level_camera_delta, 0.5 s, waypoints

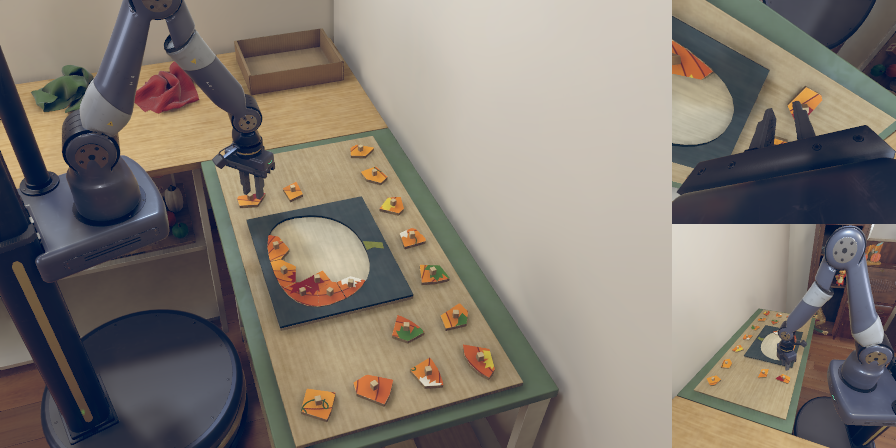R -207 1037 1259, 0 100 0, -89 0 46, 27. Base. Camera 1915, 0 67 74, 100 0 0

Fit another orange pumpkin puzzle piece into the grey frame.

R484520536500526500500 B500500500
